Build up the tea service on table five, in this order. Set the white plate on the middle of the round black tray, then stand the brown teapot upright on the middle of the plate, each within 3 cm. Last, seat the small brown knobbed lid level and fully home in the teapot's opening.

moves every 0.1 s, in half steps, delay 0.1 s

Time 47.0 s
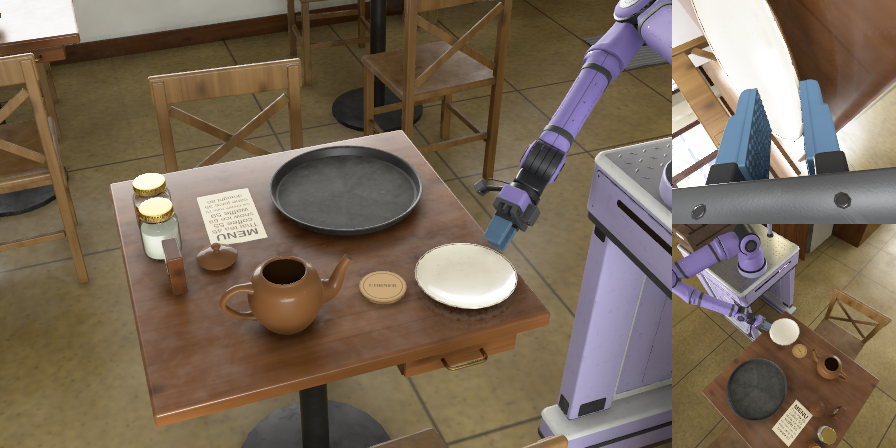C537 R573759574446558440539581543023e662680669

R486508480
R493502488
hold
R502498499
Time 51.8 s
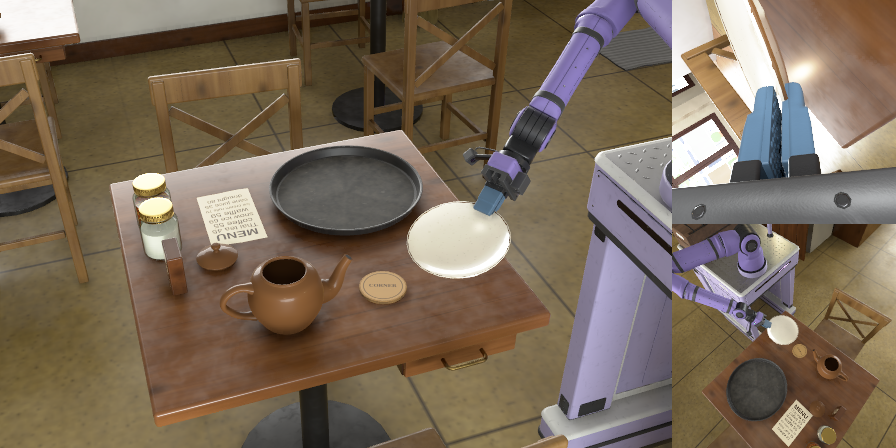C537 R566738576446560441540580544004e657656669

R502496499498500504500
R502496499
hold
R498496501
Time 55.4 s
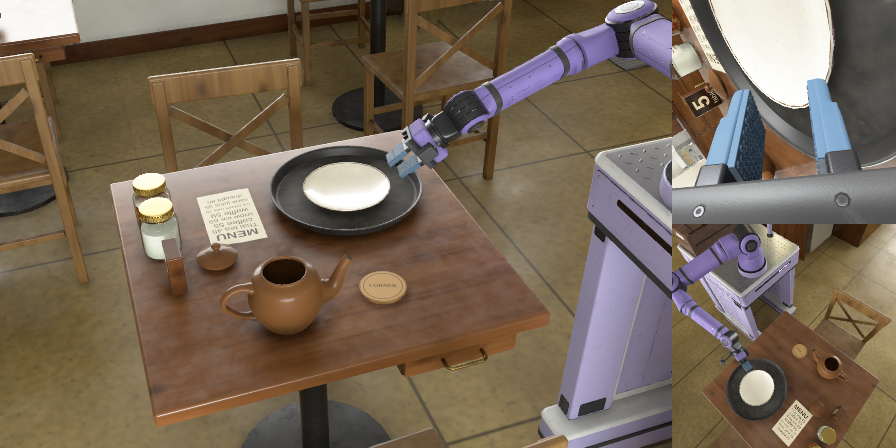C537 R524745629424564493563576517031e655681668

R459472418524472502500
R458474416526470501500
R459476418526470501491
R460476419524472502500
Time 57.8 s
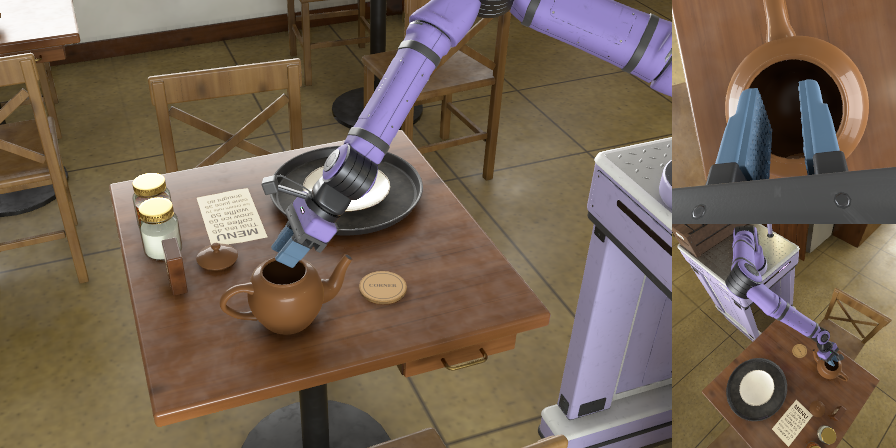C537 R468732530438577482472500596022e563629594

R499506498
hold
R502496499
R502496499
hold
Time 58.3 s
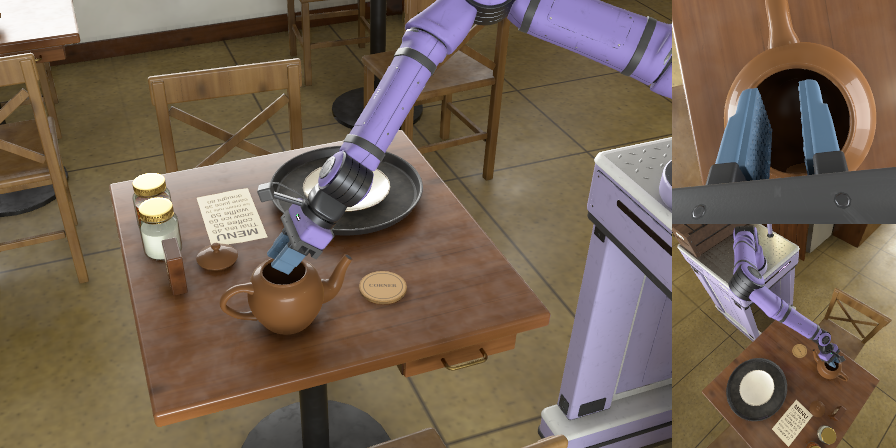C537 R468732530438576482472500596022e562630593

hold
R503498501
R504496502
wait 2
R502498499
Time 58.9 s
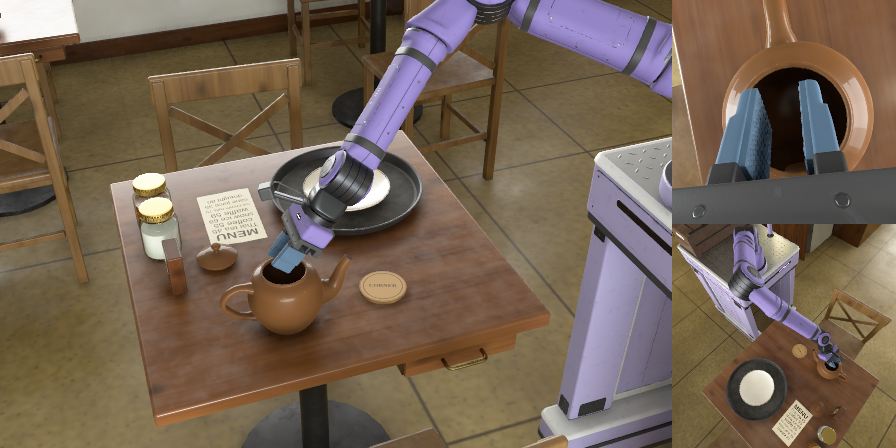C537 R468732531438576482472500596022e562630594

hold
R500504500
R496516500
R496528500
R497534499
R500532500
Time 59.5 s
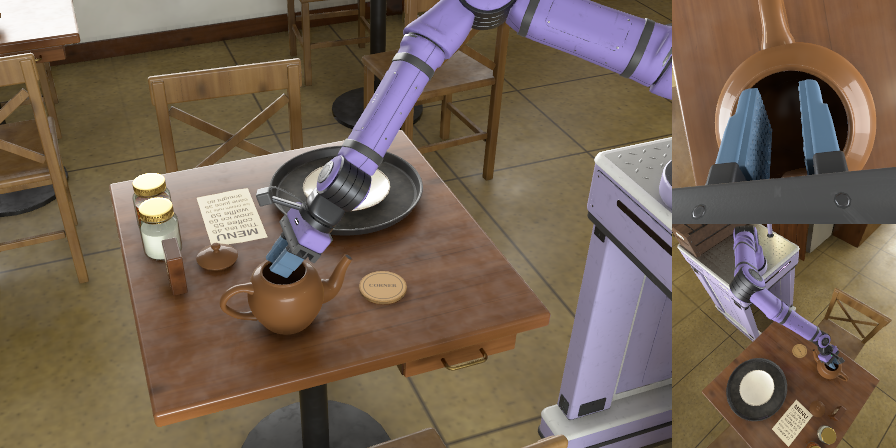C537 R467738531438576482472500596022e560635593

R502526499e494530506
R503514501500500500540e496520505
Re498508501
R502496499
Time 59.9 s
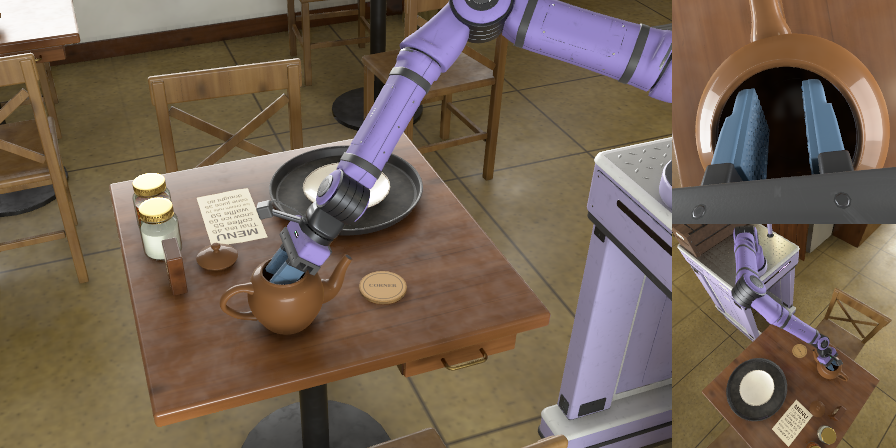C537 R467741531438577482472500596042e560639594

hold
hold
hold
R503492501
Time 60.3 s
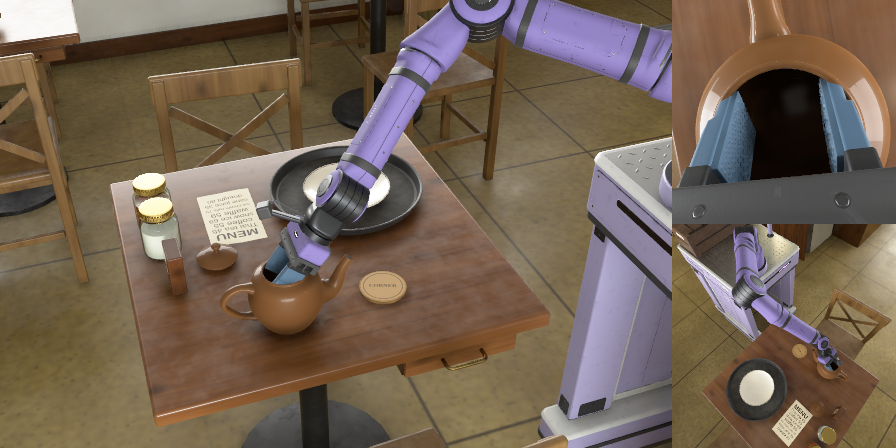C537 R467741531439577481472501596046e560639594

R503482501
R502464499
R502446499
R502438499e512452493
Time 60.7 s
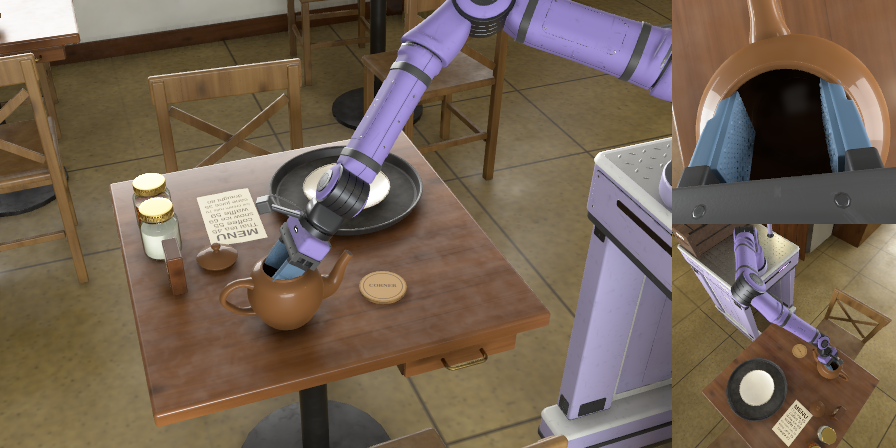C537 R467734531438577482472500596046e561633593

R503446498
R503462498
R502480499
R502492499
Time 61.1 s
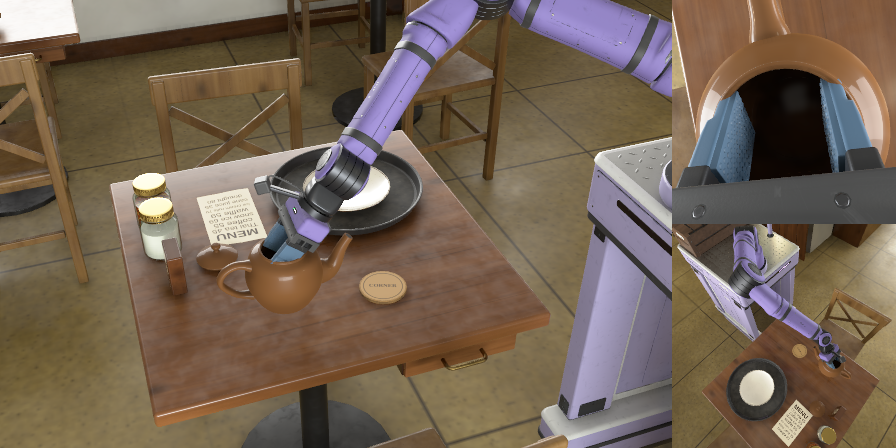C537 R467728531438577482472500596046e563627592

hold
hold
hold
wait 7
R505494504
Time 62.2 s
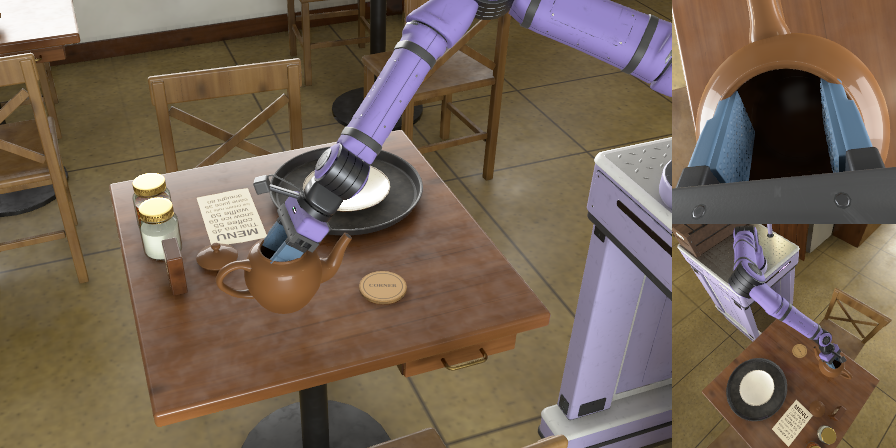C537 R467728531438576482472500596047e563627592

R510494522500502500500
R517494545500506500500
R524492574502508499500
R527492591502510499500e534488561
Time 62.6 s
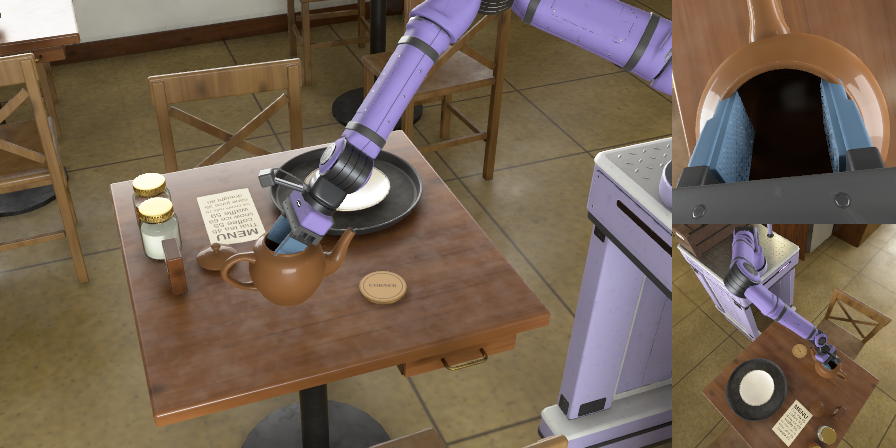C537 R470728540438577484475500597047e566625598

R531494600500512500500
R533496604500512500500
R532494602500510500500
R532494602500510500500
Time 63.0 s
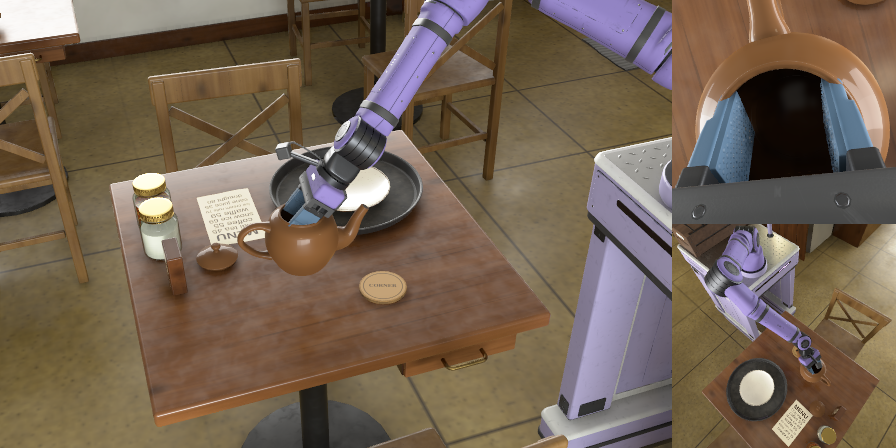C537 R476728563436576489484500599047e575624613

R532494602500512500500e545492557
R532494602500512500500e546494554
R533494604502510499500e545490550
R532494599502510499500e544488544
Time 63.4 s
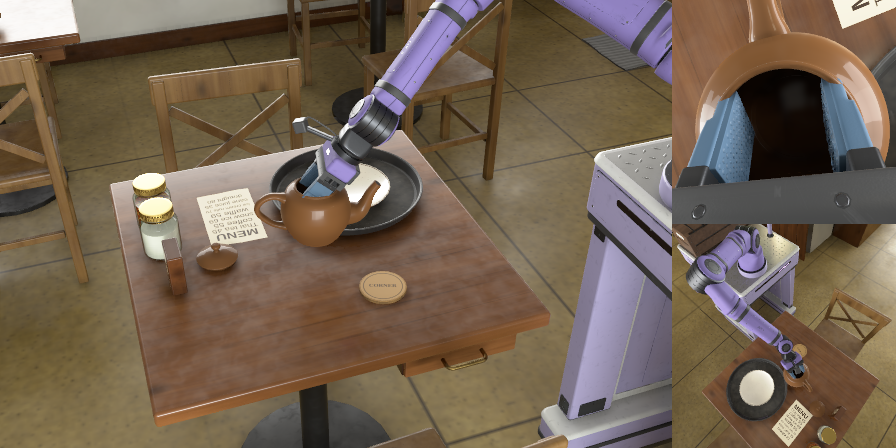C537 R482728585436577495492500600047e585623625

R532494602500512500500e544488539
R532494602500512500500e544488537
R533492604500512500500
R533494604500512500500
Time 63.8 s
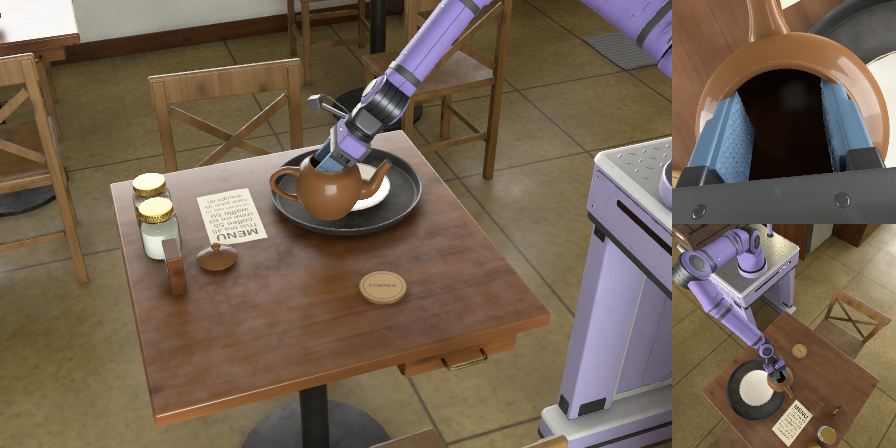C537 R489728611436576501502500600047e595621634

R532494602500512500500
R532496599502510499500
R529512590502510499500
R524530574500508500500
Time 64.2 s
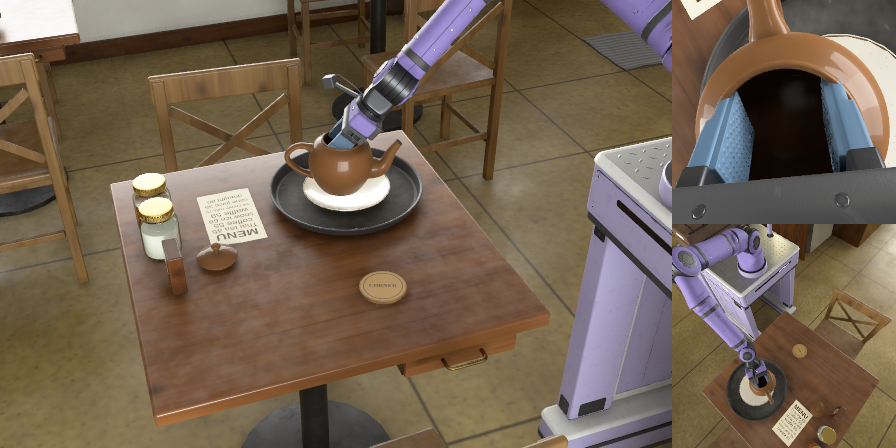C537 R494729630436577506509500600047e602620640

R517540545500506500500
R510540517
R504530500
R503520498
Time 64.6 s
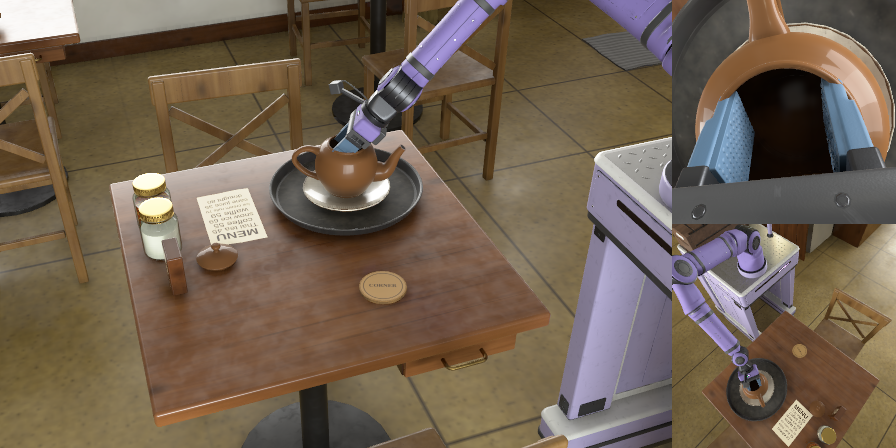C537 R496739636436577507511500599047e604630646

hold
R503504498500500500490
R503504498500500500490
R503504498500500500490
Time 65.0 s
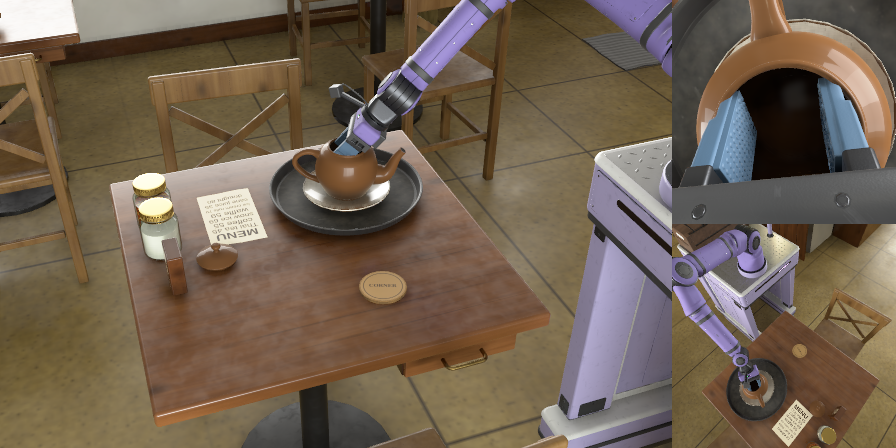C537 R496740636436577507512500599037e603630645

R503500498501500502490
R503500498501500502490
R503500498500500500490
R502498496500500500495
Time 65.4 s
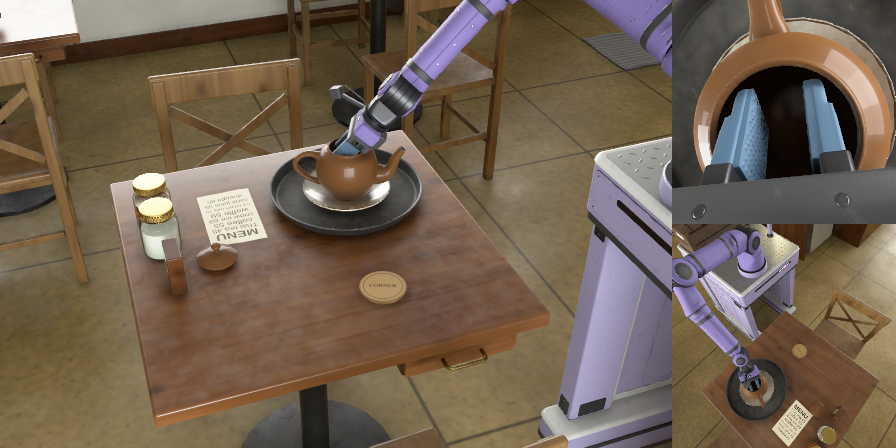C537 R496740636436577508512500599027e604631646

hold
hold
hold
R504470500
R502444499e506450483
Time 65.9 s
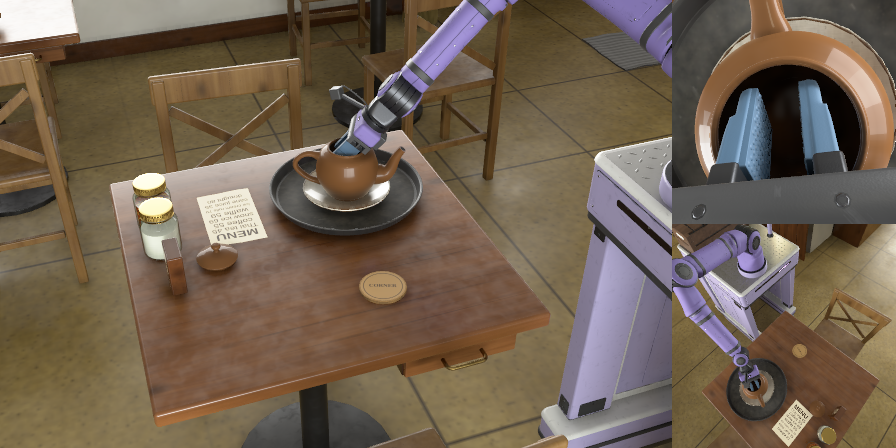C537 R496740636436577508512500599022e604629645

R491428489500498500500
R478434474498494501500
R455462450499490503500
R433494433501488502500
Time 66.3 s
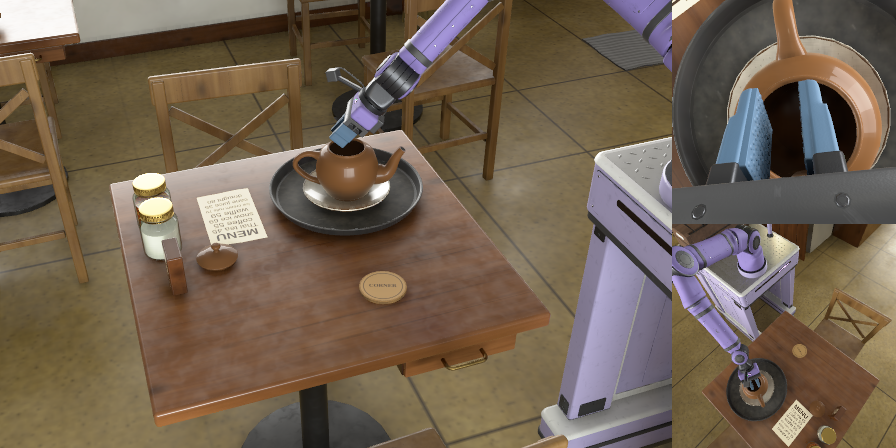C537 R493726632435576505508500600022e600617636

R422512423501488502500
R422514423501488502500
R423516424501486502500
R422514423501486502522
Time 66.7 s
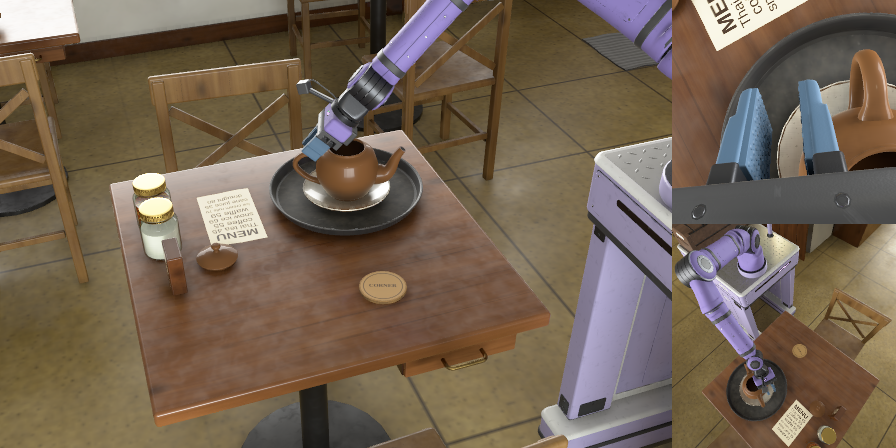C537 R475729616435576499499500600022e582621621

R423518424499488503500
R422520423499488503500
R424522426501488502500
R421522421501486502500
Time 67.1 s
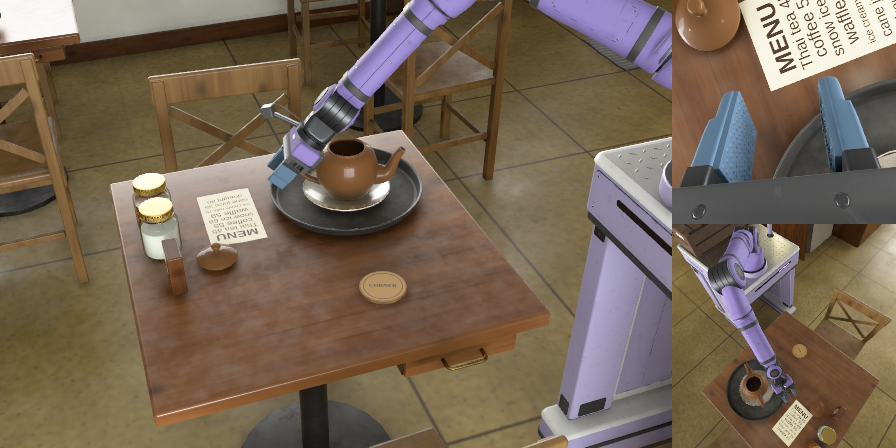C537 R458735599434575492489500599044e564626595

R423524424501486502500
R424528426501488502500
R426532429501490502500
R435536441499490503500
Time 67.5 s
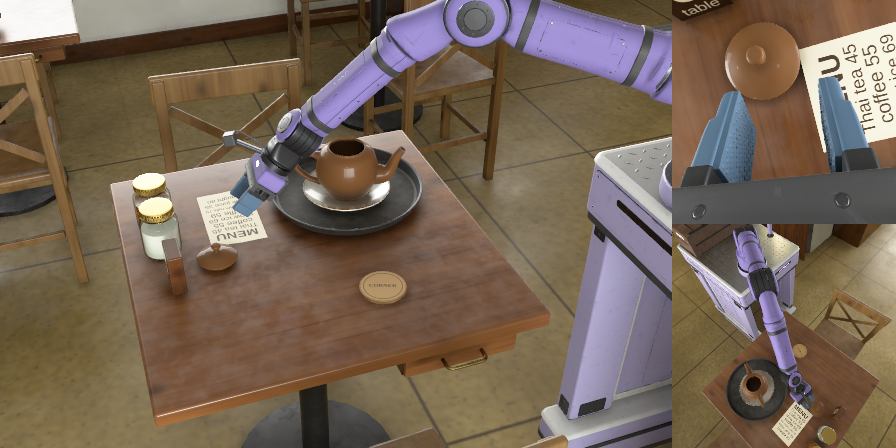C537 R441741583435574486479500598044e553642572

R451538459
R469536483
R485522495
hold
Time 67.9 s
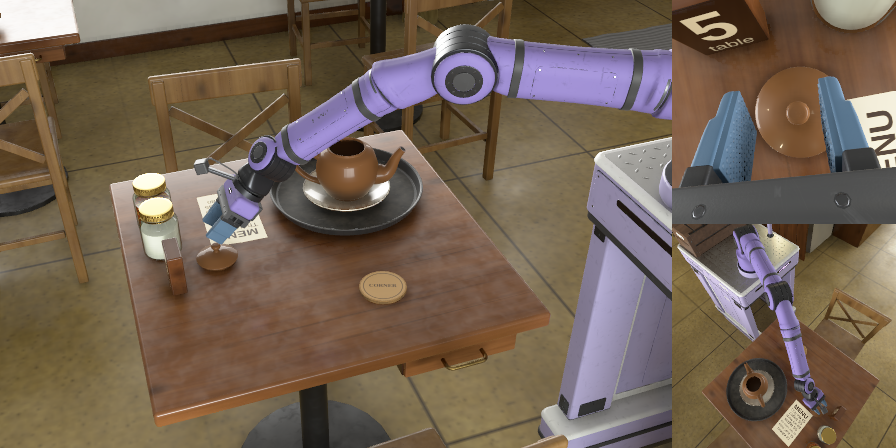C537 R430749575435574483475500597044e550657566

R503498501500500500500
hold
hold
hold
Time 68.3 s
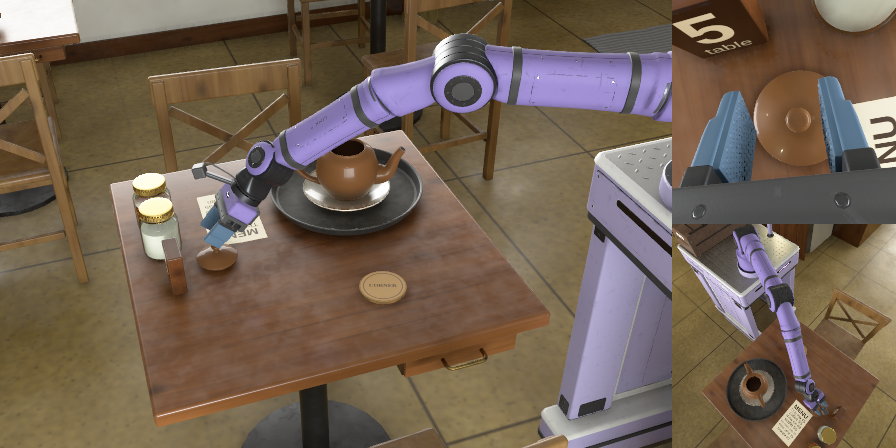C537 R430750575435574483475500597044e550658566

hold
R503496501
hold
R503496501
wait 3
R499512503
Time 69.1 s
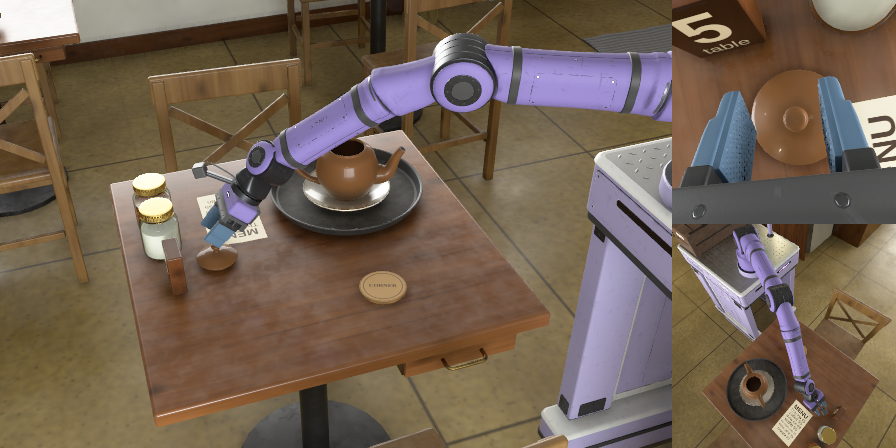C537 R430749576435574483475500597044e550657566

R496530505
R498536504
R500526500
R502514499
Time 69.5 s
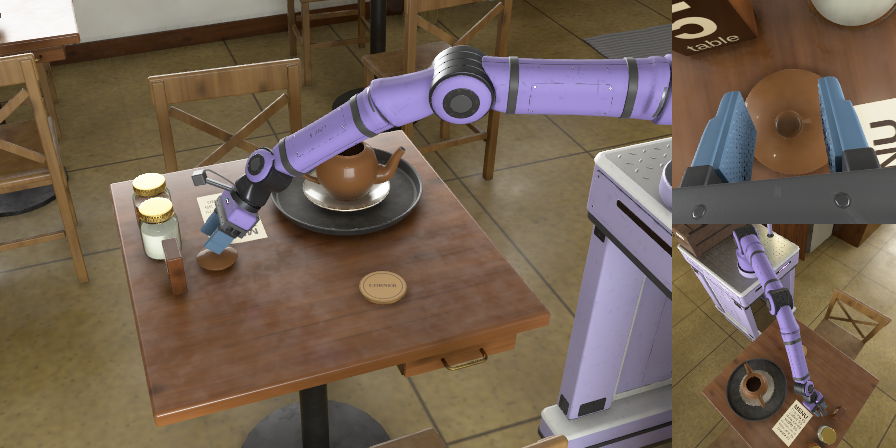C537 R429757577435574483475500597044e550666567

hold
hold
R504496500500500500460
R504496500500500500460
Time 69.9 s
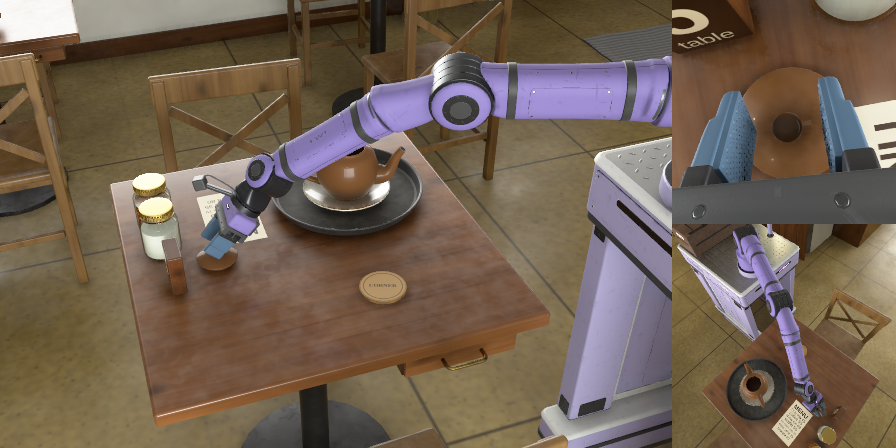C537 R429757577435574483475500597044e550666567

R502496499501500502464
hold
R502494499500500500500
R502486499
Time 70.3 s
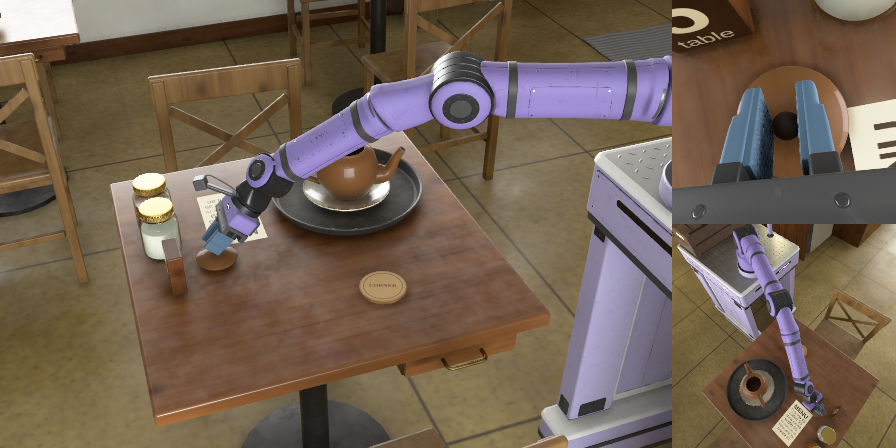C537 R430757577435574483475500597019e550666567

R502472499
R502456499
R502448499
R504452500
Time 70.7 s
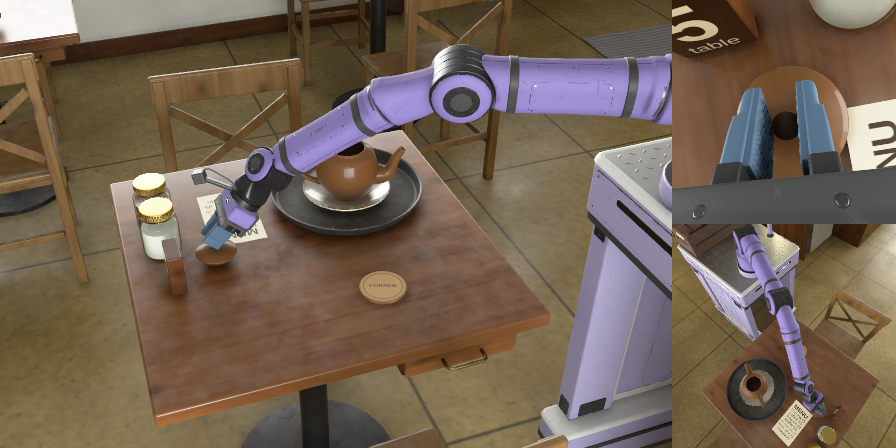C537 R429749577435574483475500597019e550659566

R504462500
R502476499
hold
hold
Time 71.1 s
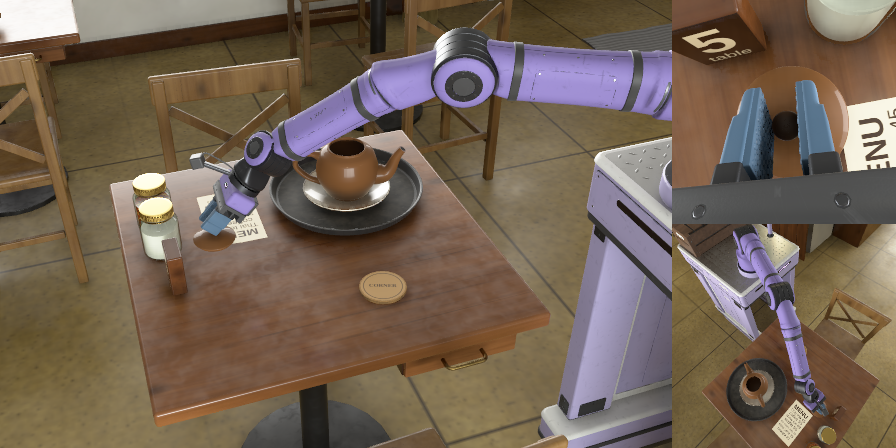C537 R430745577435574483475500597019e550655565

hold
hold
hold
R502496496
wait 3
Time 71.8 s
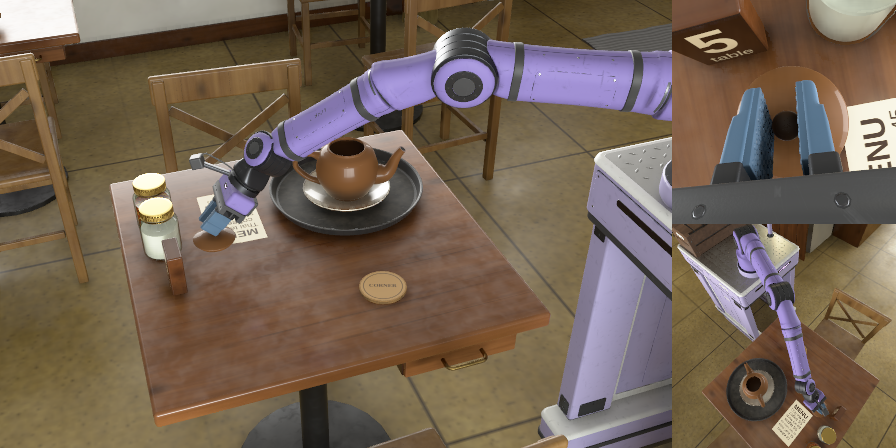C537 R430745576435574483475500597019e550655565

R516482512500502500500
R534468526500504500500e512440528
R549454541500506500500e521414543
R562448547500508500500
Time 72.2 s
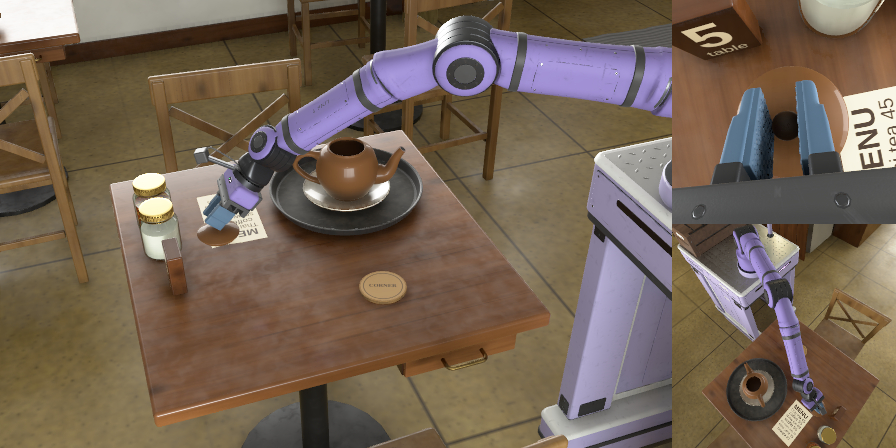C537 R434741580434574485478500597019e553643571

R570440552500510500500
R571440554500510500500
R573442557500510500500
R575448558499510498500
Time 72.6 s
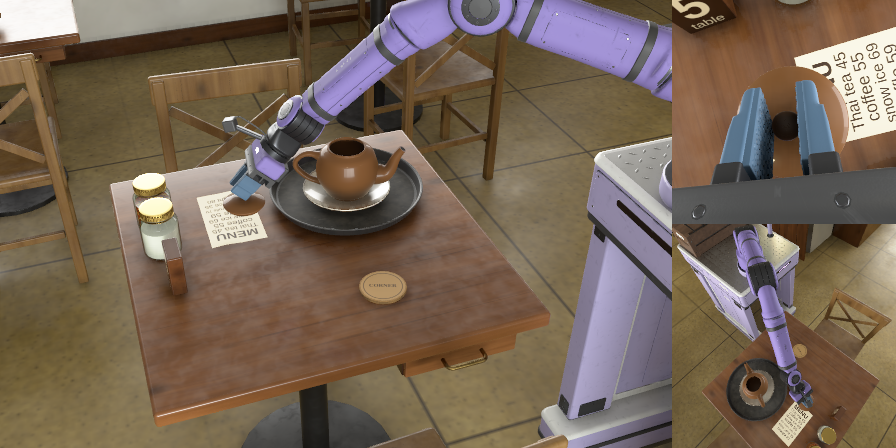C537 R450727593433573491486500599019e562622585

R578454559499510498500e560436579
R576462560500510500500e567452600
R574474559500510500500
R567484551499508498500
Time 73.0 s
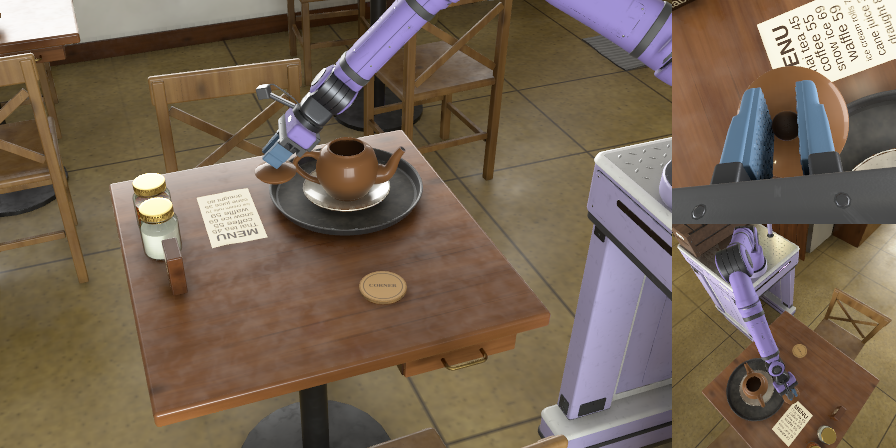C537 R466719606433574496493500600019e577612606

R567486551500508500500e575504609
R574488556500510500500e584512613
R582492566498512501500e588514604
R585498562498512501500e583510583
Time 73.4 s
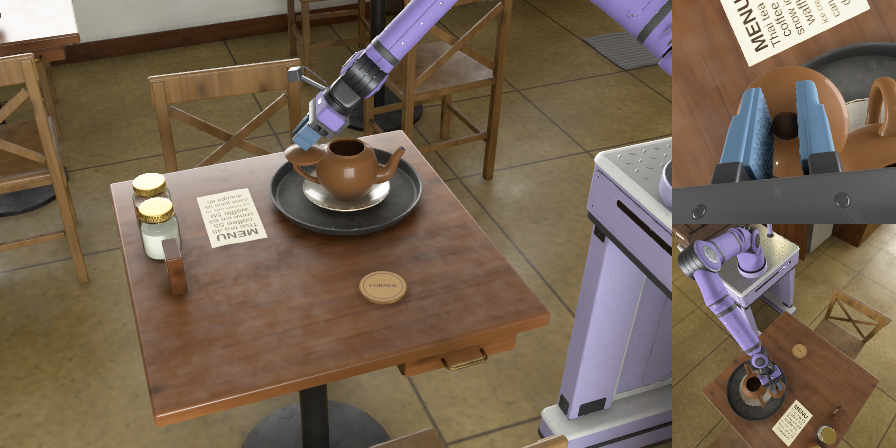C537 R480717617433574500500500600019e595613629

R584500564500512500500e582508573
R581500564500510500500e576506560
R572502555500510500500e567504547
R556500541500508500500
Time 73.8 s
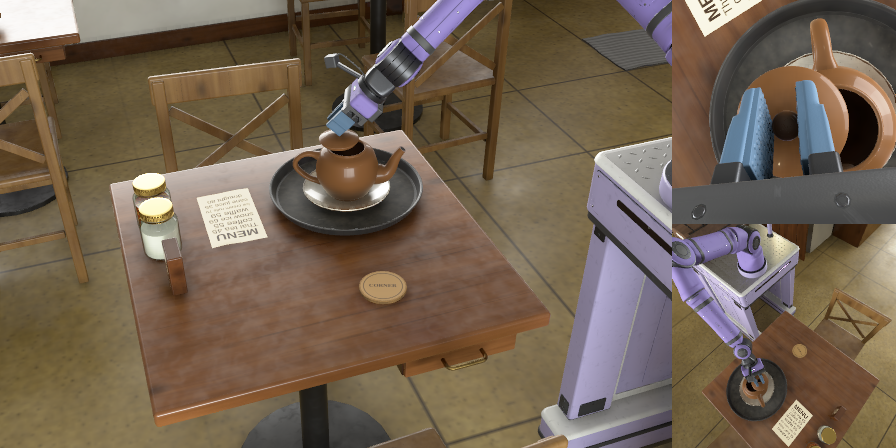C537 R499718632433574506509500600019e612614643

R536498525500504500500
R519498512500502500500
hold
hold
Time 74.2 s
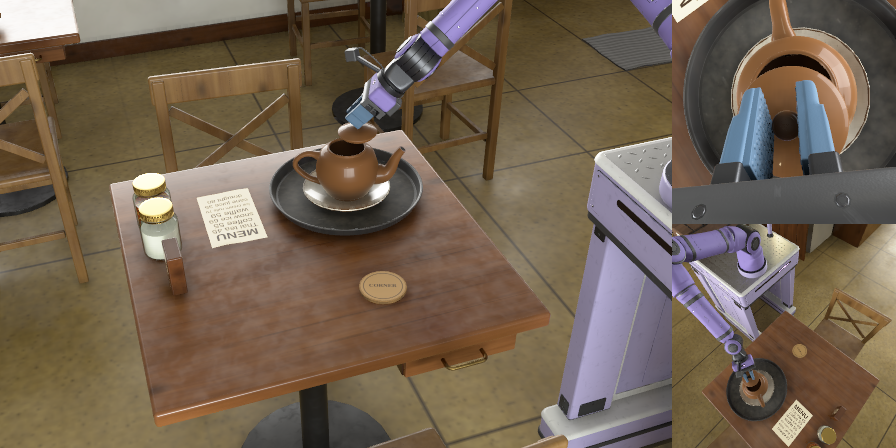C537 R504718635433574508511500599019e616614645

R487504501
R471512503
R471522503
R480526502
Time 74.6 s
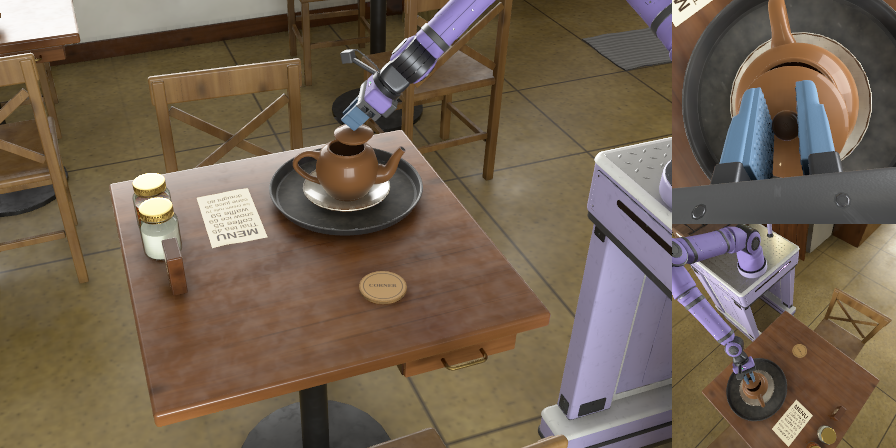C537 R499721636433574507511500599019e611617644

R494526501
R500522500
R502516499
R502512496
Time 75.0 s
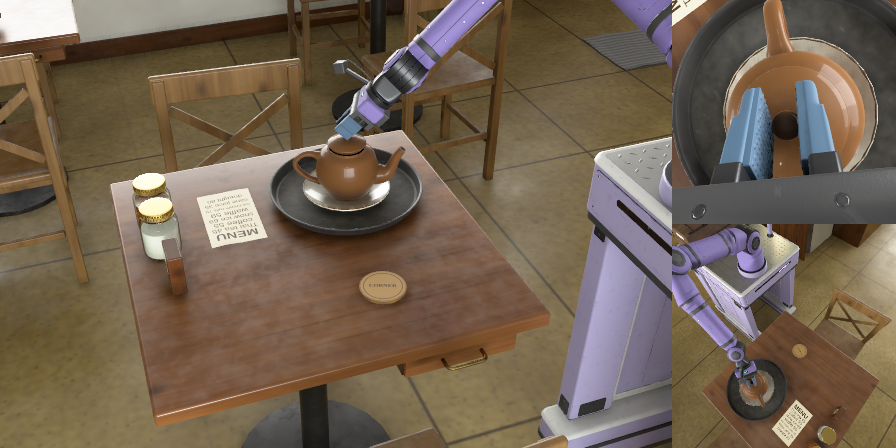C537 R497727636433574507511500599019e610623646

R503504498
hold
hold
R503502498500500500525
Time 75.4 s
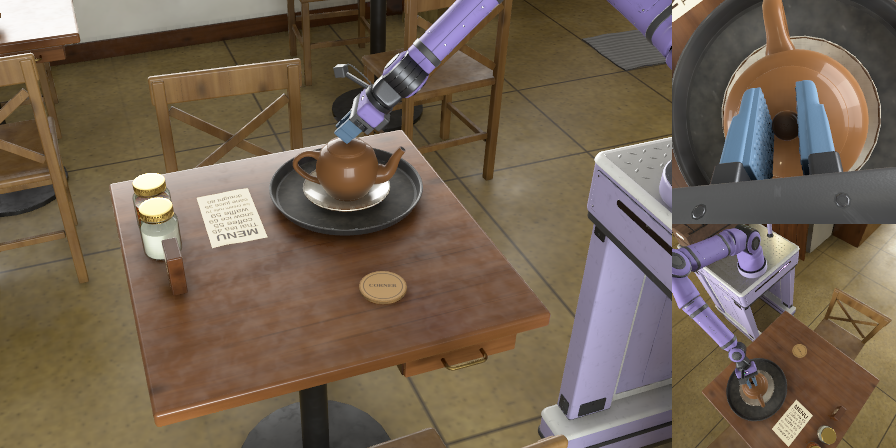C537 R497727636433574508511500599019e610624647

hold
hold
hold
R506486499
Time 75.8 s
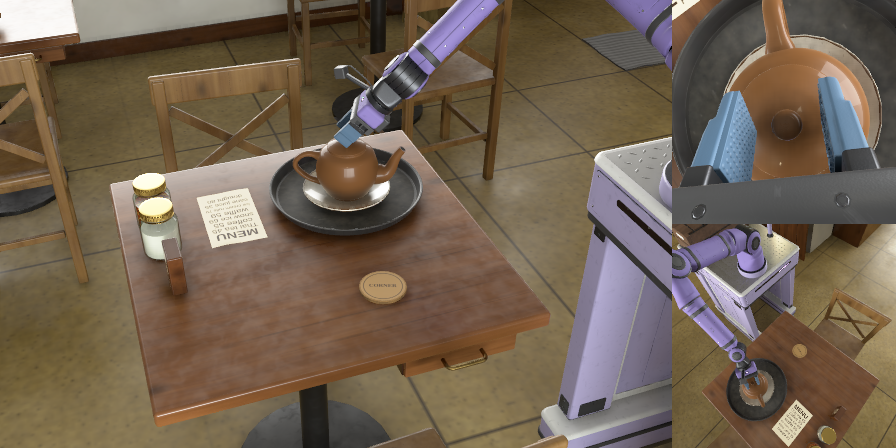C537 R497728636433574508511500599044e610625647

R512466497
R521442497500500500540
R530422496500500500540
R536410495500500500540
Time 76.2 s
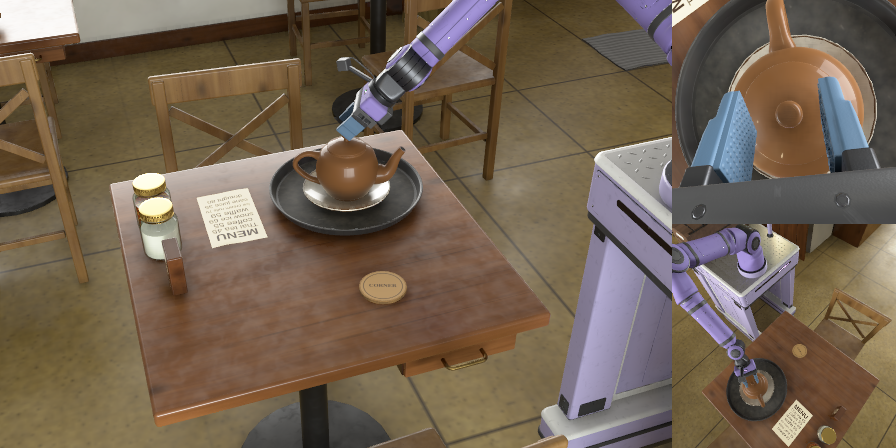C537 R500720636433574507511500599056e614613644

R536408495500500500527
R532422495
R524442498e522442466
R515464498e513466479
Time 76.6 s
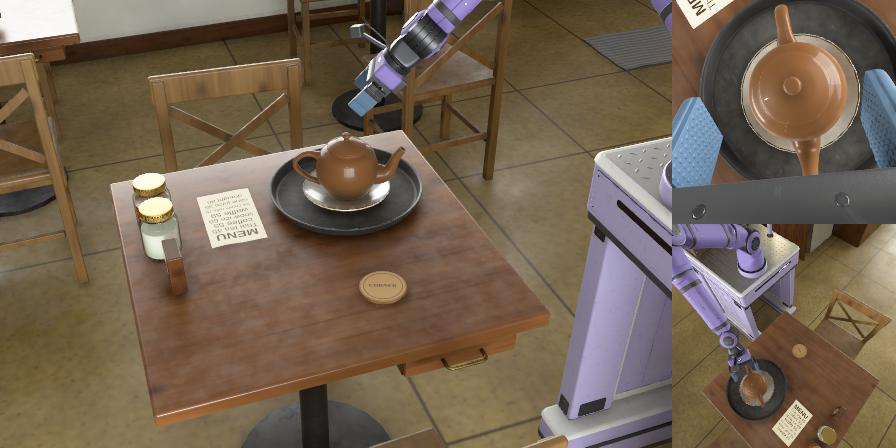C537 R508701635433574508511500599094e620596635

R508482498e505484488
Re501496497
hold
hold
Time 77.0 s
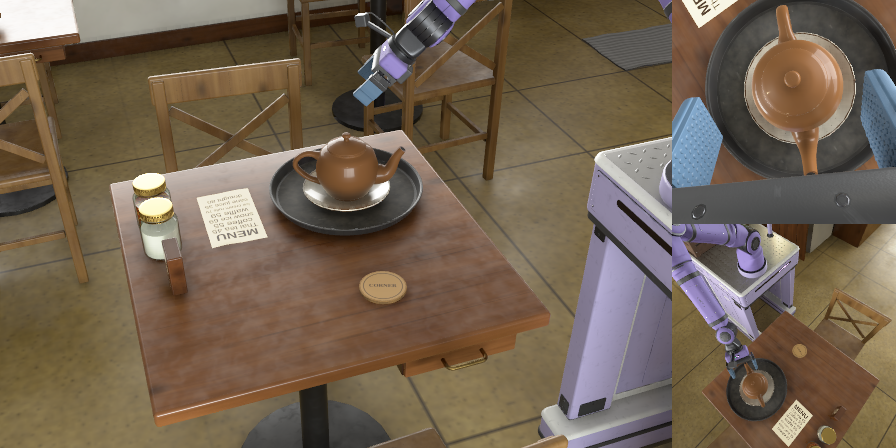C537 R509699635433574507511500599094e621594634

hold
hold
hold
hold
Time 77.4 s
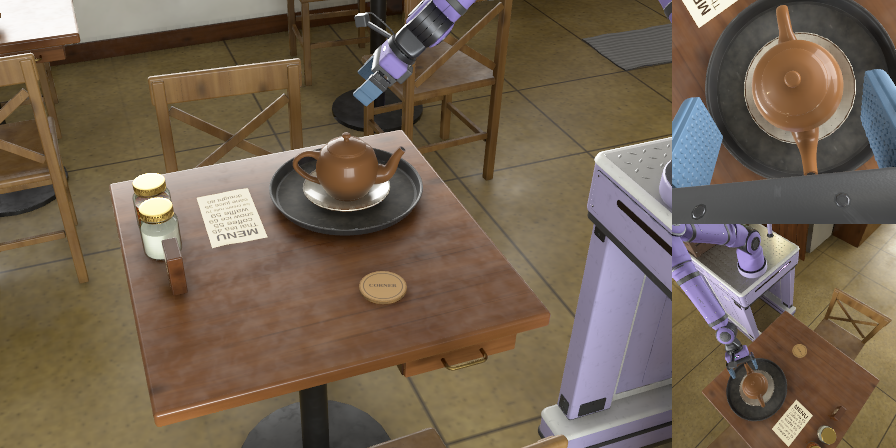C537 R509699635433574507511500599094e621594634

hold
hold
hold
hold
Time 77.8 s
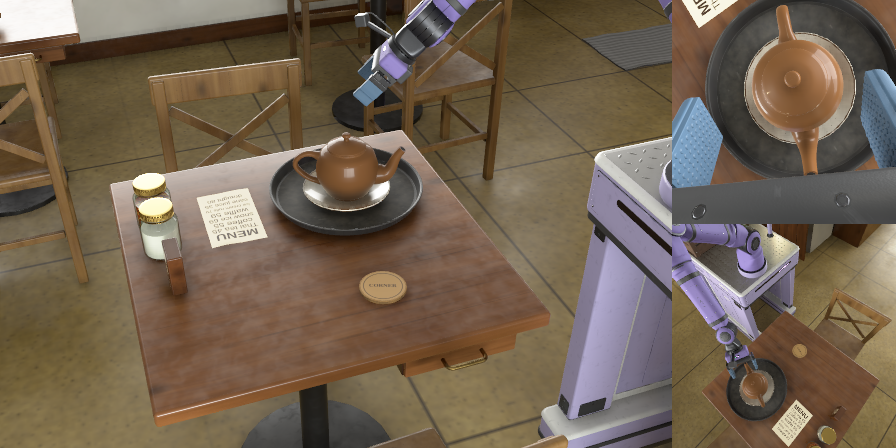C537 R509699635433574507511500599094e621594634

done
